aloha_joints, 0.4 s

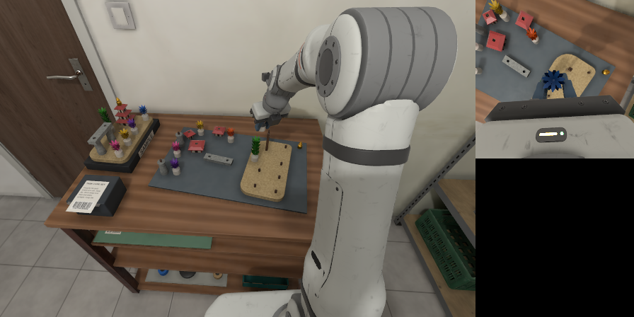R joints 0 19 106 14 34 -28, 636 33 171, 38 13 -91, 32 -95 -1, 26. Torso joints 437. Camera 5 146 651, 71 -3 -71, -5 -100 0
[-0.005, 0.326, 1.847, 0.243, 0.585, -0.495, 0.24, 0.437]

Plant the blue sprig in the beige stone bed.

[0.180, 0.435, 1.724, 0.390, 0.672, -0.887, 0.00, 0.437]
